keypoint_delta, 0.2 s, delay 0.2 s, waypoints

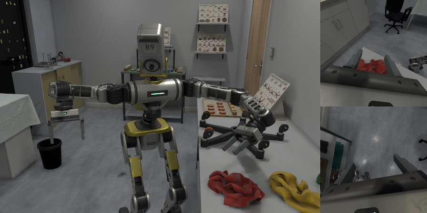R -385 451 947, 12 93 -35, -94 0 -33, 110. L 279 463 880, -77 49 -41, -32 26 91, 64. Base. Camera 634, 0 31 95, 100 0 0

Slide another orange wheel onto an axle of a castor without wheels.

R499500501501500500501500499 L500500500 B500500620
